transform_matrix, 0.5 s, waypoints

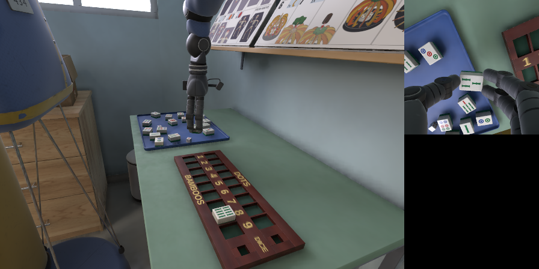R 577 13 879, 1 0 -100, -38 -92 -1, 36, tips 0 -30 177, 15 28 178, -15 28 178. Camera 406 -655 1141, 25 88 -40, 96 -26 3
matrix: 0.925 -0.381 0.005 0.577 -0.381 -0.925 0.004 0.013 0.003 -0.006 -1.000 0.879; gripper: 0.036; thumb: 0.000 -0.030 0.177; index: 0.015 0.028 0.178; middle: -0.015 0.028 0.178

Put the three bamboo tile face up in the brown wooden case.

matrix: 0.559 -0.829 0.001 0.552 -0.829 -0.559 -0.004 -0.092 0.004 0.002 -1.000 0.880; gripper: 0.021; thumb: 0.000 -0.024 0.175; index: 0.015 0.024 0.177; middle: -0.015 0.024 0.177
